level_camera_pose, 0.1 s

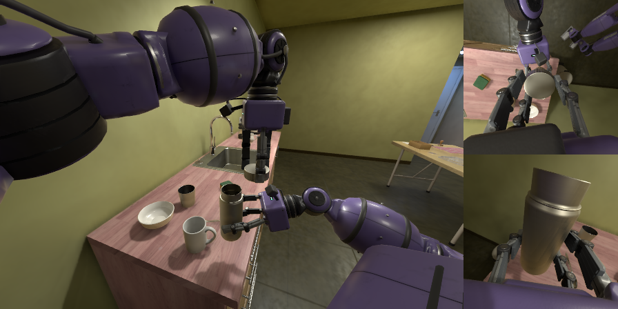R -6 348 370, -95 29 6, 6 -1 100, 66. L 65 173 354, 0 100 0, 0 0 -100, 57. Camera 1422, 0 36 93, 100 0 0
R498587343405529506506499600066 L516543339500600500500500400057

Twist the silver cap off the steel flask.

R497587346405530507506493600057 L516543339500600500500500400048
